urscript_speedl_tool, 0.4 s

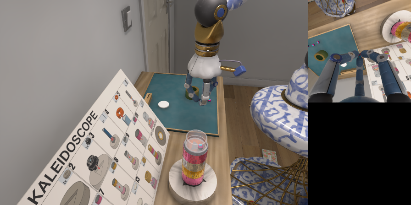R 122 361 480, 0 100 0, -86 0 -51, 8, tips 0 -12 146, 11 6 146, -10 6 146. Base. Camera 1364, -3 61 79, 100 5 0

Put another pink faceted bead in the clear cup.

speedl(in_tool([0.123, 0.168, -0.117, 0.00, 0.00, 0.00]), a=5)
rq_move(255)
set_thumb([0.000, 0.000, 0.000])
set_index([0.000, 0.000, 0.000])
set_middle([0.000, 0.000, 0.000])
set_base([0.000, 0.000, 0.000])
